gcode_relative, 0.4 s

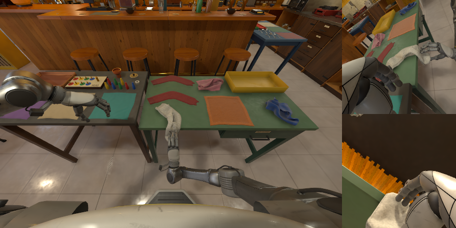R 494 -1 748, 100 0 -1, 1 0 100, 65, tips 12 10 134, 25 91 135, 7 91 135, -11 92 132. L 461 343 1000, 0 0 -100, -50 87 0, 69, tips 12 -8 134, 25 -94 135, 7 -93 135, -11 -94 131. Base. Head 0 50. Camera 131 2 1415, 64 0 -77, 0 -100 0

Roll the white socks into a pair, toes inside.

T1 G91 G1 X11.0 Y0.4 Z0.6 A-0.1 B-0.5 C0.0 S75.9
T1 M100 (thumb) -0.8 -5.2 0.1
T1 M100 (index) 0.1 4.4 0.0
T1 M100 (middle) 0.0 4.7 0.0
T1 M100 (ring) 0.0 4.5 0.0
T2 G91 G1 X0.0 Y0.0 Z0.0 A0.0 B0.0 C0.0 S69.3
